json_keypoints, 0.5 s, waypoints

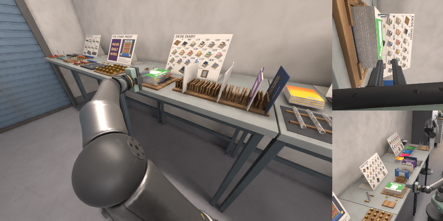R 640 146 79, 73 -69 0, 4 4 100, 16. Base. Head -9 34. Camera 20 137 256, 82 -12 -56, -15 -99 0
{"arm": {"points": [552.3, 228.5, 78.5, 639.0, 145.5, 60.6, 640.4, 147.0, 96.6]}, "base": [0.0, 0.0, 0.000], "head": [-0.151, 0.594]}

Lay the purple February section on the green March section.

{"arm": {"points": [422.1, 91.7, 75.4, 501.6, 1.2, 60.7, 516.8, 17.1, 89.3]}, "base": [0.1, 0.1, 0.000]}
